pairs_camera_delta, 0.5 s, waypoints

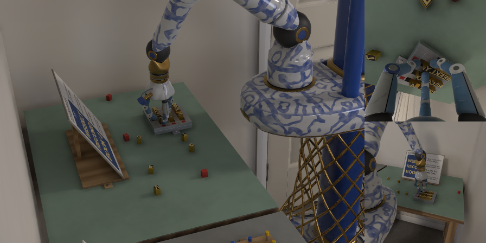R -69 -15 1939, 2 80 60, -40 -54 74, 25, tips 0 -20 147, 18 10 146, -18 11 147. Base. Camera 990, -5 -87 -50

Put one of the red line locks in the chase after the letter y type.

position x=+11 y=-9 z=-34 rotation rx=-0.5 ry=+0.5 rz=+0.2 grip=+5 thumb thumb_x=+0 thumb_y=-3 thumb_z=+0 index index_x=+2 index_y=+1 index_z=+0 middle middle_x=-2 middle_y=+1 middle_z=+0
